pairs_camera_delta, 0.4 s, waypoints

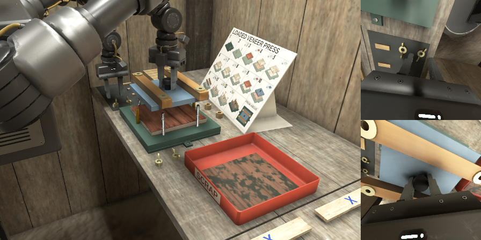R -42 -117 983, 0 88 47, 88 22 -41, 33. L -255 -103 1156, 0 88 47, -89 21 -40, 39. Base. Camera 488, 0 -88 -47

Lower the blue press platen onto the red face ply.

R: position x=-5 y=-6 z=+8 rotation rx=+0.4 ry=+0.0 rz=-0.1 grip=-33 | L: position x=+0 y=+0 z=-1 | base forward=+0 left=+0 turn_left=+0.0
